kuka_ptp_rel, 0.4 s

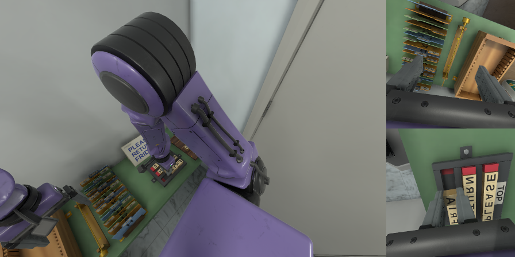R joints 153 -14 -2 137 48 -24 65, 349 -241 55, 0 0 -100, 100 -8 0, 23. L joints 152 12 41 110 -13 -69 71, 420 59 212, 0 0 -100, 0 100 0, 94. Torso joints 704. Base. Head -58 46. Camera 93 -68 632, 37 -59 -72, -85 -53 0

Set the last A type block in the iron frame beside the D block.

R: PTP_REL {A1 -0.09, A2 0.84, A3 0.66, A4 0.05, A5 -2.60, A6 1.15, A7 2.78}
R: GRIP(12.8)
L: PTP_REL {A1 -0.10, A2 -0.04, A3 -0.05, A4 0.03, A5 -0.12, A6 0.17, A7 -0.03}
SET_torso({t1 1.0})
